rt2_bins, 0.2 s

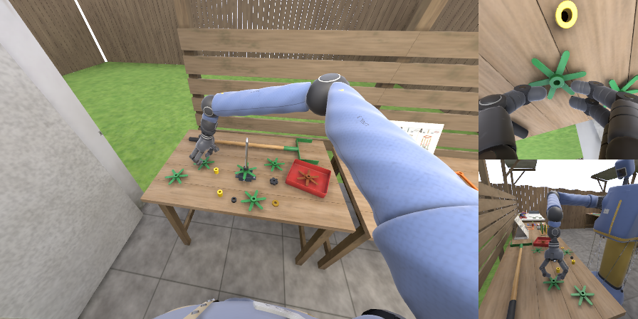R 819 228 46, 10 28 -95, -81 58 9, 38, tips 0 -31 159, 15 30 160, -15 30 160. Base. Head 1 43. Camera 140 0 683, 73 2 -69, 2 -100 0

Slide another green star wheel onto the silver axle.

0 128 128 116 128 128 136 191 128 128 128 128 128 128 128 128 128 128 128 128 128 128
